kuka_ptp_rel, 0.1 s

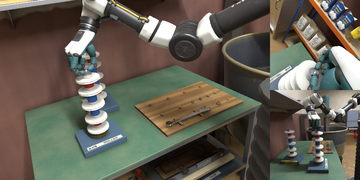R joints 50 26 72 53 -102 -49, 584 -346 271, -1 0 -100, 60 80 0, 7, tips 17 31 105, 18 61 106, 6 44 73, -10 41 65, -21 39 58. Torso joints 412. Base. Camera 394 327 544, 5 -89 -46, -99 -1 -10

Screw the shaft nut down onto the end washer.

PTP_REL {A1 -2.98, A2 -1.00, A3 4.99, A4 -6.88, A5 2.38, A6 11.44}
GRIP(0.0)
SET_thumb({thumb_x -0.1, thumb_y 1.6, thumb_z -0.5})
SET_index({index_x 0.4, index_y -1.3, index_z -0.6})
SET_middle({middle_x 0.0, middle_y 0.1, middle_z -1.6})
SET_ring({ring_x 0.0, ring_y 0.0, ring_z -1.1})
SET_little({little_x 0.0, little_y 1.6, little_z -1.1})
